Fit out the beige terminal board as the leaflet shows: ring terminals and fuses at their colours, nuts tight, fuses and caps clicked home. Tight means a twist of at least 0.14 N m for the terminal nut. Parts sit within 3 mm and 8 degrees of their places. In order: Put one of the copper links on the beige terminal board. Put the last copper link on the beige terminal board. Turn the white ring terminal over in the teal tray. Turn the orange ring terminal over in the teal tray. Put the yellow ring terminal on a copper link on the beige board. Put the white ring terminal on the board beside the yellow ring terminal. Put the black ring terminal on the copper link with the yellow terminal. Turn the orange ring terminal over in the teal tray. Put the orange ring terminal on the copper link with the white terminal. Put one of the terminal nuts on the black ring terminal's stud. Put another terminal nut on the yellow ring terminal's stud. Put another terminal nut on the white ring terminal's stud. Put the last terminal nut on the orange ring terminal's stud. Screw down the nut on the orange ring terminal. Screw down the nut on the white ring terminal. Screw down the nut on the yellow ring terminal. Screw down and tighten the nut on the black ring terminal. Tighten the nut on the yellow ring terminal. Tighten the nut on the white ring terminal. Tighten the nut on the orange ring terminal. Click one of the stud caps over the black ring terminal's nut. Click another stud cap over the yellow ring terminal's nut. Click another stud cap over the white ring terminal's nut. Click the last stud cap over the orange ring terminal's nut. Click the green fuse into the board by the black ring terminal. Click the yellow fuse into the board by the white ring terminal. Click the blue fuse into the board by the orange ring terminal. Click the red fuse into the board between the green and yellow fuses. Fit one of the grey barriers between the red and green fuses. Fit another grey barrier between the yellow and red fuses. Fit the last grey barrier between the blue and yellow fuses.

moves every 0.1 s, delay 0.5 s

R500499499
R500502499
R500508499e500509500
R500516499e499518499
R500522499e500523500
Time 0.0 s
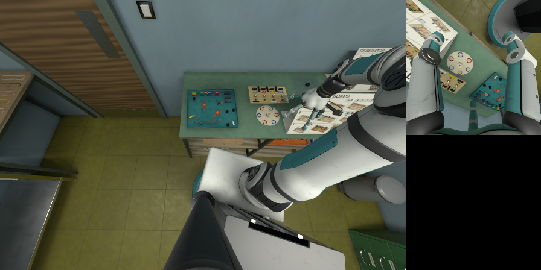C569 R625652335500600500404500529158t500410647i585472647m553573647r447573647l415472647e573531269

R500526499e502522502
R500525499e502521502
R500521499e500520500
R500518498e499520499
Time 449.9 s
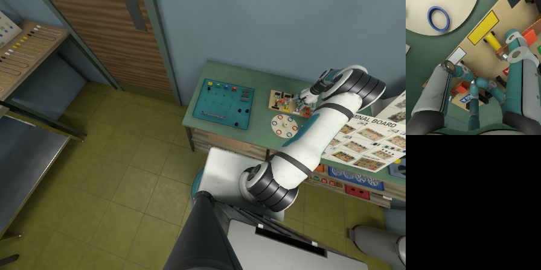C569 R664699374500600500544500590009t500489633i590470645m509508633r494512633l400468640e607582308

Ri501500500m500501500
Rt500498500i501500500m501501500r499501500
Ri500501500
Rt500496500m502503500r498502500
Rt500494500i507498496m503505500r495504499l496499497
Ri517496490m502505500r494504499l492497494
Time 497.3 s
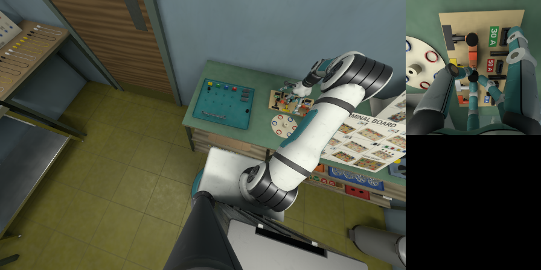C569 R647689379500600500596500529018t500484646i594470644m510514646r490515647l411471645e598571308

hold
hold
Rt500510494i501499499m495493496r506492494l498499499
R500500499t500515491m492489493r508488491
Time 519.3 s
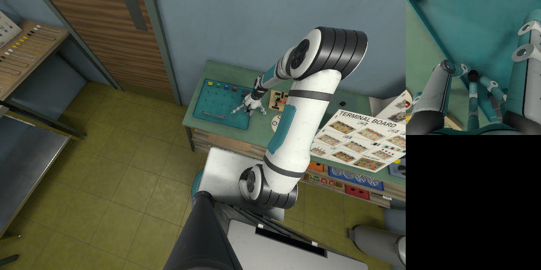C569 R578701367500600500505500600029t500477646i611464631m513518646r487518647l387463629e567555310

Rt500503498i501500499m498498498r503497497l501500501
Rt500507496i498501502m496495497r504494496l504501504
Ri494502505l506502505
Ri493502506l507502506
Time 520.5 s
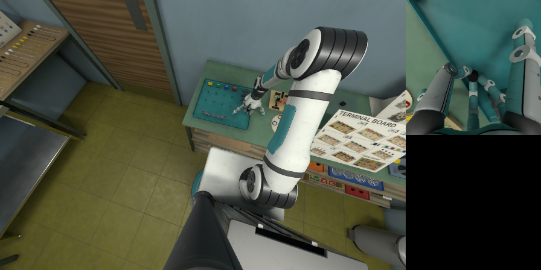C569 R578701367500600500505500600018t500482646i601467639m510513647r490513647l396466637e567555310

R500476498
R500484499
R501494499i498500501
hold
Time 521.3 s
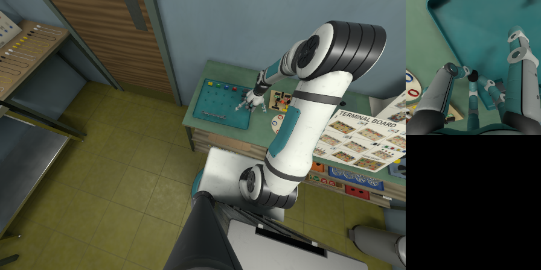C569 R578692367500600500505500600018t500482646i594470643m510513647r490513647l401468640e566550304

R545481500
R555481500
R560485500
R562491500
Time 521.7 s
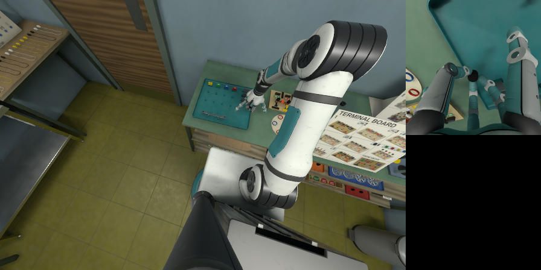C569 R579692367500600500505500600018t500482646i593470644m510513647r490513647l401468640e566550304

R562496500
R563498500
R563499500
R563499500
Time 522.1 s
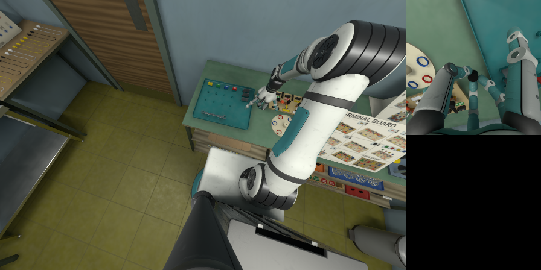C569 R596685367499600500505500600018t500482646i593469644m510513647r490513647l401468641e574548301

R562499500
R562500501
R562500501
R562499500
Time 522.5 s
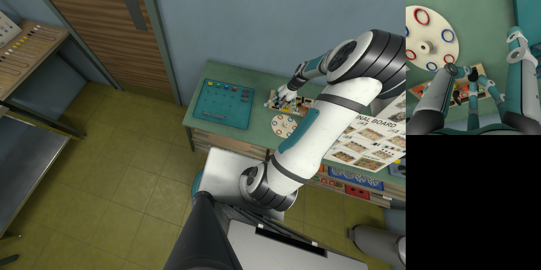C569 R623682368499600500505500600018t500482646i593469644m510513647r490513647l401468641e586553301

R561499500
R555501500
R537509500
R517516500
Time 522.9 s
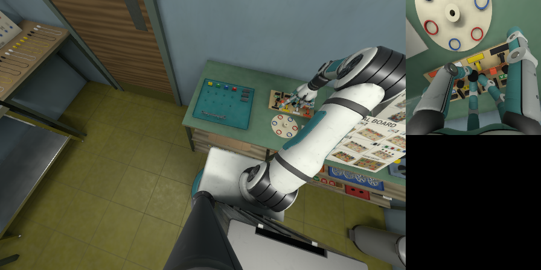C569 R650682368499600500505500600018t500482646i593469644m510513647r490513647l401468641e598563302

R504512500i499501500m497495497r502495498
hold
hold
R499499499501500499500i497501501r503495497
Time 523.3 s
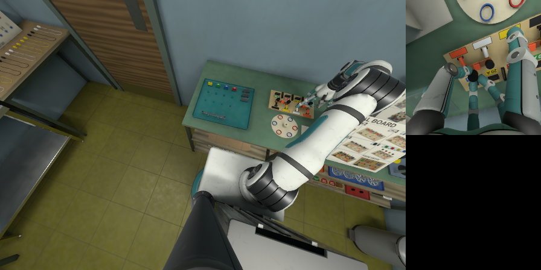C569 R676683369499600499505501600018t500482646i593469644m510513647r490513647l401468641e611578303

hold
hold
hold
hold
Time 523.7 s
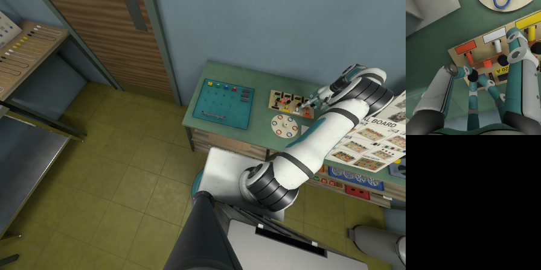C569 R680688369499600500505500600018t500482646i592470644m510513646r490513647l401468641e614584303

R499498500
R498498500
hold
hold
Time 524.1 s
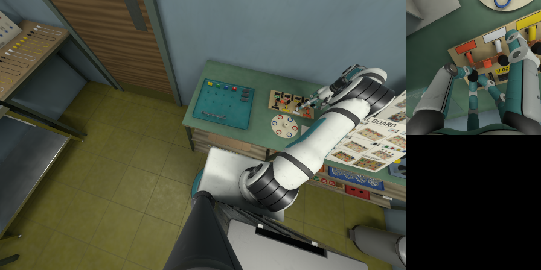C569 R681688369500600500505500600018t500482646i589471645m510513646r490513647l401468641e613584303

hold
R499502499
R499506499499501500500
R499507500
R500505500500500500500
R499504499
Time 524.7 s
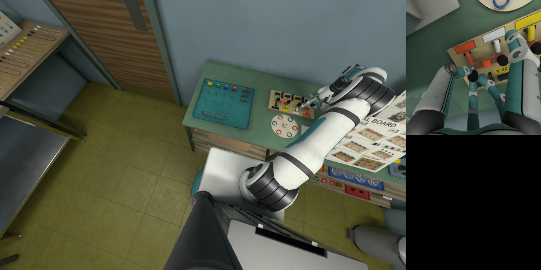C569 R680688369500600500505500600018t500482646i589471645m510513646r490513647l401468641e613583303

R499504499
hold
hold
R500499499
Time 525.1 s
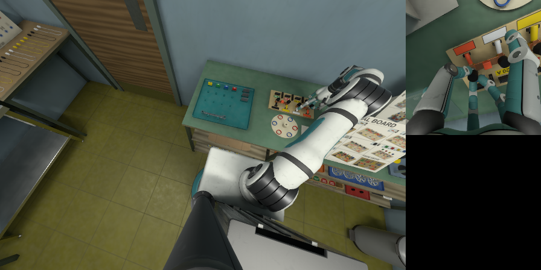C569 R680690369500600499506501600018t500482646i589471645m510513646r490513647l401468641e614585304

hold
R499499499
hold
Rt500511494i502499499m494493495r506493495l499499499
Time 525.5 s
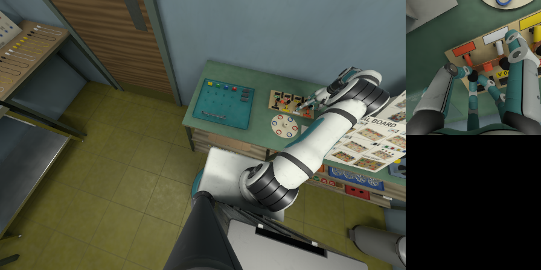C569 R680692369500600500506500600018t500482646i589471645m510513646r490513647l401468641e614586304

Rt500516491m491489492r509489492
R499500499
R499504499i500500501
R499507499i499500501r508488492l498500499
R500508499
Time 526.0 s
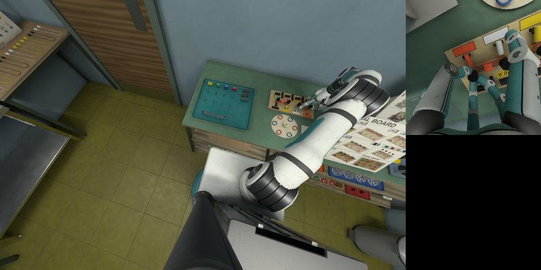C569 R680692369500600500506500600017t500482646i589471645m510513646r490513647l401468640e614586304

R499508499
hold
Rr507489494
hold
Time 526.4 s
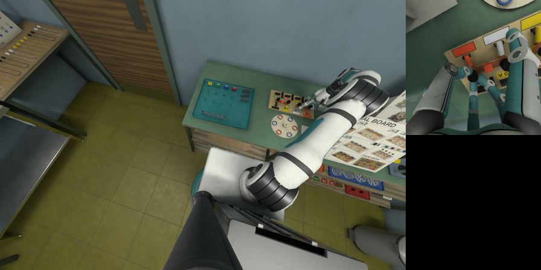C569 R680693369500600500506500600016t500483646i591470644m509512646r491513646l402468641e614587304

hold
R499504499
R499501499
R499499499
R499498499
R499497499
hold
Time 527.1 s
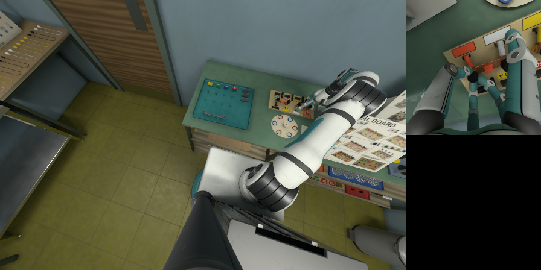C569 R681694369500600500506500600016t500483646i590471645m509512645r491512646l400468640e615588305

R499498499
Rr508488492
Rt500512493m494492495r506491494
Rt500504498m498497498r502497498
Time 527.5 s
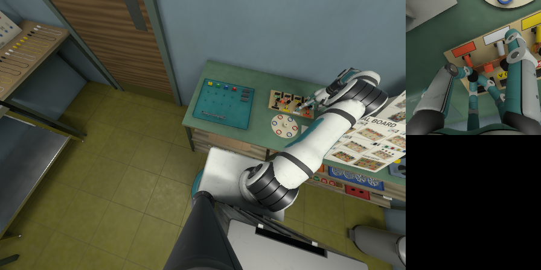C569 R680693369500600500506500600016t500483646i590471645m509512646r491513647l400468640e614587304

Rt500499500m500501500r500501500
hold
Rt500499500m500500499r499500500
Rm500500499r499500500
Rt500497499m502502499r498502499
Rt500496499m503504500r497504499
Rm502503501r498503500
Rt500499501i511496494m502502501r498503501l494498495
Rt500500501i516495490m501501501l491497493
Ri516495489r500501500l491497493
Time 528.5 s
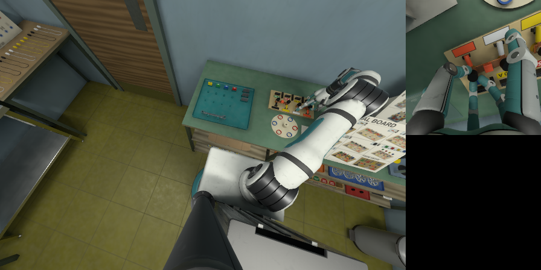C569 R680693369500600500506500600020t500481647i590471645m510514646r489514647l400468640e614587304

Ri513496490m501501500l492497493
Ri509497493l495498495
hold
R499497499t500502500i502499498m499499500r501498500l497499497
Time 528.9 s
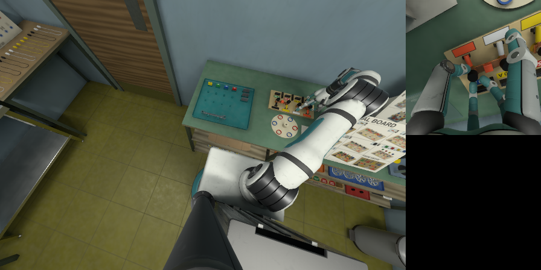C569 R680693369500600500506500600028t500477646i592470644m513517646r487518647l399468640e614587304

R495488500t500501500m499500500r501499500
R487479503t500504498i500500499m498498499r502497498l498499498
R467481510500501500500t500501500i502500498m499499500r501498500l497499497
R448490516500502500500i502500498r500499500
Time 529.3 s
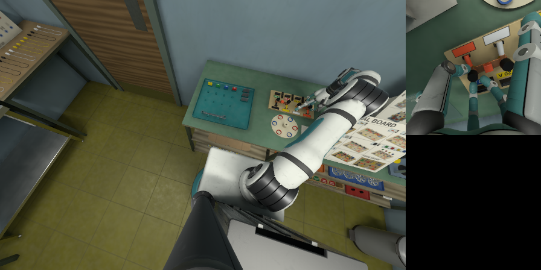C569 R680693369500600500506500600029t500477647i610464631m513518646r487518647l390464632e614587304

R438494520500503500500t500502499i502500498m499499499r501498499l498499498
R436495520500503500500t500501500i503499497m500500501r501499500l497499497
R435496520500503500500m500500501
R435497520500502501500t500502499i502499498m499498499r502498499l498500498
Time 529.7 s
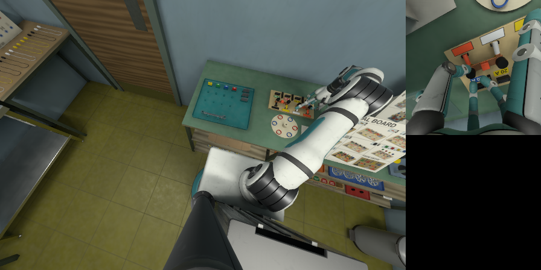C569 R678689370500600500506500600026t500479646i611463631m513518646r488517647l390464632e612583304

R436498520500502501500t500500501i503499497m499499500r500500501l497499497
R436499520500503501500t500501500m499498499r501499500
R436499520500503501500t500503499i501500499m498497499r502498499l499500499
R436499520500502500500t500500501i503499497m501500500r500500499l497499497
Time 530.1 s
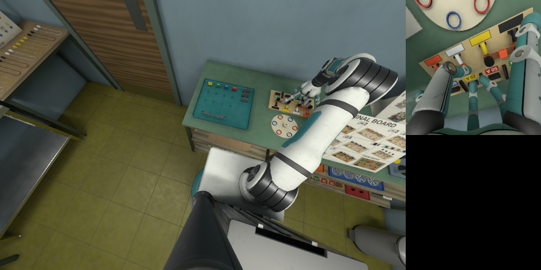C569 R654685378501600500510500600023t500481646i609465633m512516646r489515646l390464632e600571307

R436499520500502500500t500499501m500500501r499501501l496499496
R437499520500503501500r499502501l496499496
R437499520500503501500r499501501
R437499520500502501500l496499496
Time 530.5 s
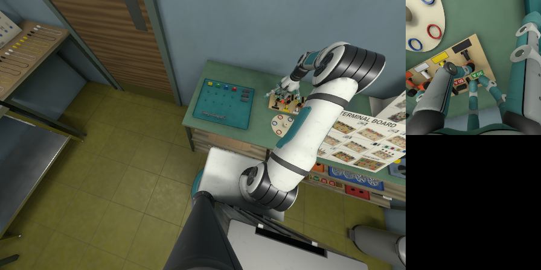C569 R626685387500600500514500599021t500482646i609464632m511516646r489515647l390464632e587566311

R436499520501502501500i504499496l496499496
R437499520501503501500
R437499520500503500500
R437499520500502500500i502499498
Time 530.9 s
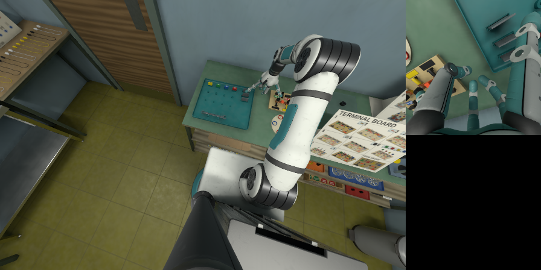C569 R598685396501600499518500598021t500482647i609465633m511515647r489515647l390464632e575564315

R438499520501502501500
R441499518501503501500
R453499514i504499496
R467499510
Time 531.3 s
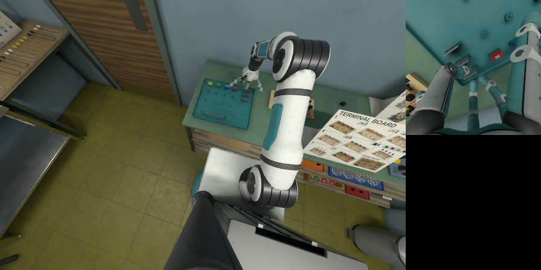C569 R571685405500600500522500598021t500482647i610465632m511515647r489515647l390465632e562567320

R484499505
R495499500
hold
hold
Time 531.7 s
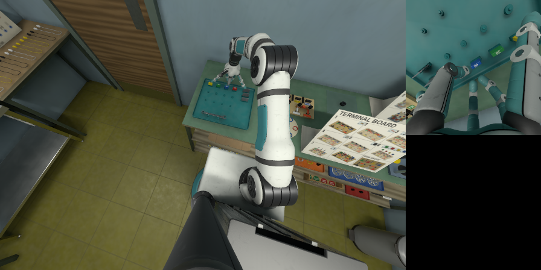C569 R544685414500600500526500597021t500482647i609464632m511515647r489515647l390465632e550575324

R501498499500501500500
hold
R498504500
R494513501
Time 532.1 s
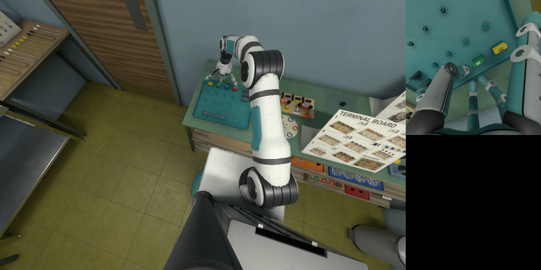C569 R535685417500600500526500597021t500482647i610465632m511515647r489515647l390465632e546579325

R491520501
R491522501
R494518500501501500500
R498513499
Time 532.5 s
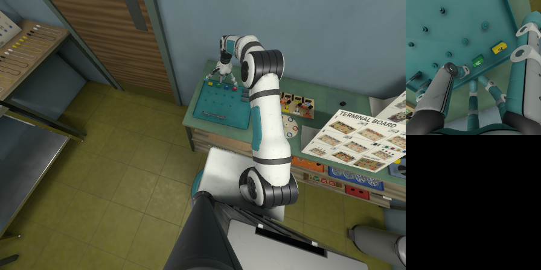C569 R535685417500600500527500596021t500482647i610465632m511515647r489515647l390465632e546578325

R501507498
R501502499
hold
hold
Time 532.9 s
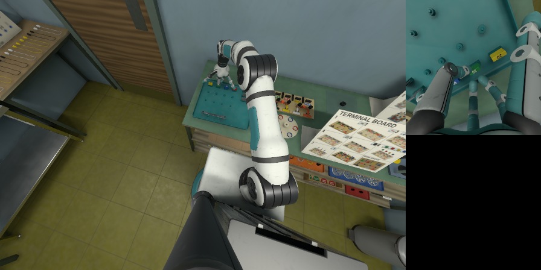C569 R531693418500600499527501596021t500482647i610465632m511515647r489515647l390465632e544584328

hold
hold
R501499498
R502499498
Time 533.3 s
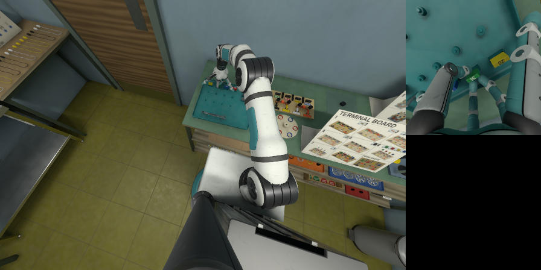C569 R531697418500600500528500596021t500482647i610465632m511515647r489515647l390465632e543587328

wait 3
Rt500504500i503499497m498497500r502497500l497499497
Rt500506500m497496500r503496500
Rm497495500r503496500
Rt500506500m496495500r503495500
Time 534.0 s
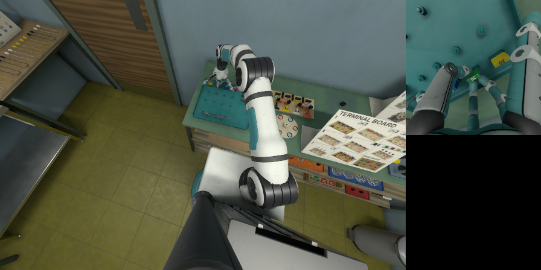C569 R531697418500600500528500596021t500482647i610465632m511515647r489515647l390465632e544586328

Rt500506500m496495500r503495500
Rt500501499m498498499r504495499
Rt500504497m498497497r502497497
Rt500507495i499500500m496494496r504495496l500499500
Ri497501503m496495497r503497497l503501503
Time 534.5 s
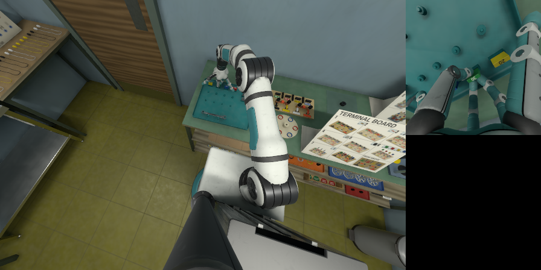C569 R531697418500600500528500596011t500487647i610465632m508511647r492511647l390465632e544586328

Ri495501504r503496497l505501504
Ri496501503l505502504
hold
Ri497501502m497495497l504501503
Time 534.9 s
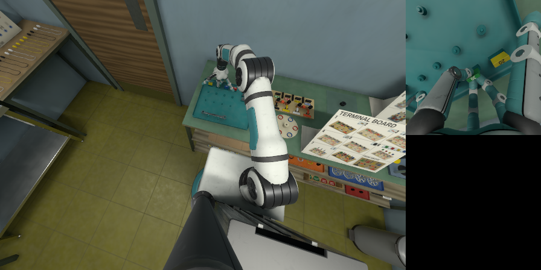C569 R531697418500600500528500596008t500488647i610465632m507510647r493509647l390465632e544586328

R501496499i496501503l505501503
R501492498
R501486498i497501502l504501502
R500482499i499500500l504502503
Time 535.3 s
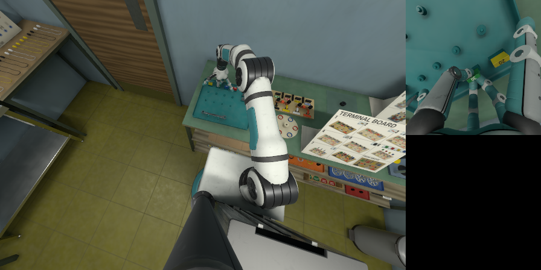C569 R531697418500600500528500596008t500488647i604466637m507509647r493510647l395466636e544586328

R500480499l505502503
R501479499i499501501
R501484499i496502502l502501501
R501492498i496501502l502500501
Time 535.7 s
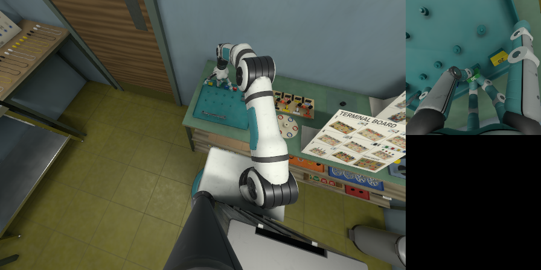C569 R531695418500600500528500596008t500488647i600467640m507509647r493510647l401467640e544585328

hold
Ri498501501l501500500
hold
R508497498
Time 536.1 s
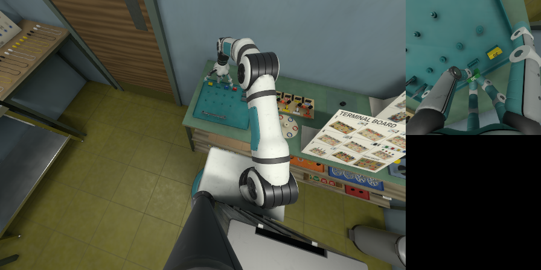C569 R531687418500600500528499596008t500488647i599468640m507509647r493510647l406469643e544581326

R523493495
R540490492500501501500
R552488490
R558489489
R560492489500501500500
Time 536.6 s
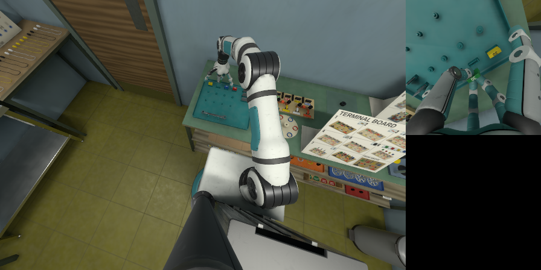C569 R531686418500600500528500596008t500488647i594469642m507509647r493510647l407469643e544580326

R561496489
R562498489
R562498489500501500500
R561498488
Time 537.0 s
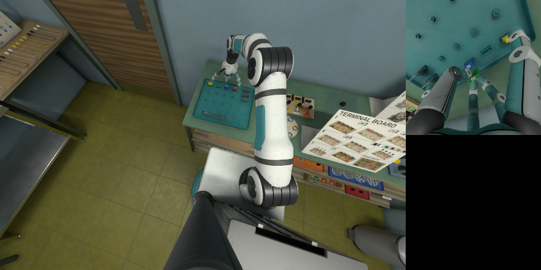C569 R546683416499600500528500596008t500488647i594470643m507509647r493510647l407469643e551574324

R561499488
R561499488500501500500m498494497r502496498
R561501488
R561503489501501499500
